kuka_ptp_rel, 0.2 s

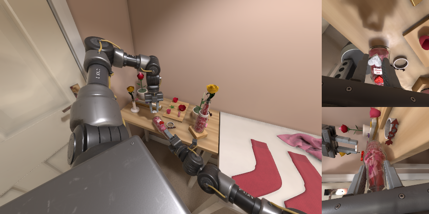R joints 60 -14 -109 83 14 -18 -45, 359 359 51, 13 98 -16, 30 -19 -93, 36. L joints -34 113 19 106 -70 25 4, 379 526 105, -11 -17 -98, 91 -42 -3, 28. Torso joints 620. Base. Head 54 39. Camera 100 70 567, 46 63 -63, 81 -59 0

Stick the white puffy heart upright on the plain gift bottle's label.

R: PTP_REL {A1 0.00, A2 -0.02, A3 -0.02, A4 0.05, A5 0.02, A6 -0.07, A7 -0.04}
R: GRIP(27.2)
L: PTP_REL {A1 2.03, A2 -2.64, A3 1.48, A4 6.55, A5 0.49, A6 -4.43, A7 16.09}
L: GRIP(24.5)
